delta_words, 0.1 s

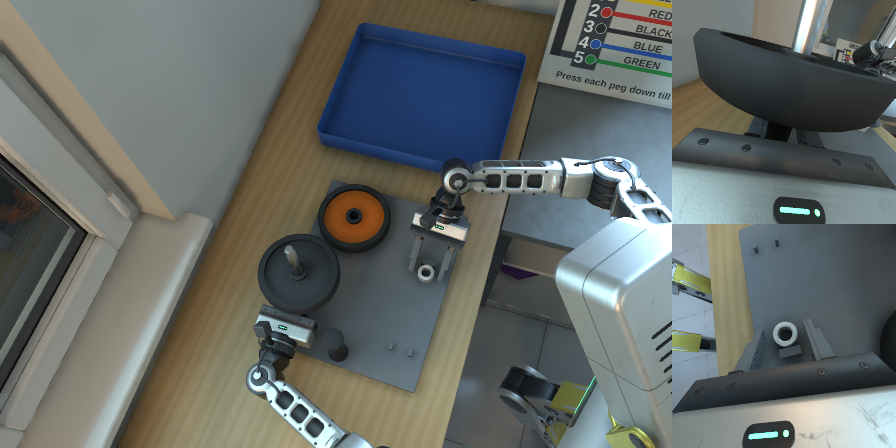R 77 1214 459, -28 71 -65, -92 -1 40, 52. L -175 1165 424, 33 0 94, 94 0 -33, 32. Base. Camera 1246, -8 90 42, 100 9 0

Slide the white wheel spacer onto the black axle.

R left 1 down 5 near 1 tipaway 0 L right 0 tipaway 0 close 32 B500500500
